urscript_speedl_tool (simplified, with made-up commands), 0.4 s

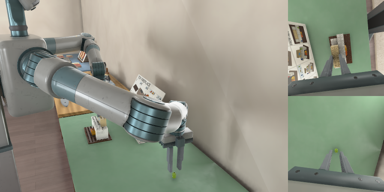R 125 623 855, 0 100 0, 94 0 35, 31. L -240 555 1249, 1 100 0, -94 1 -34, 24. Base. Camera 675, 0 34 94, 100 0 0

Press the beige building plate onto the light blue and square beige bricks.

right: speedl(in_tool([0.007, 0.002, 0.059, 0.00, 0.00, 0.00]), a=5)
right: rq_move(193)
left: speedl(in_tool([0.000, -0.002, -0.042, 0.00, 0.00, 0.00]), a=5)
left: rq_move(254)
set_base([0.000, 0.000, 0.000])
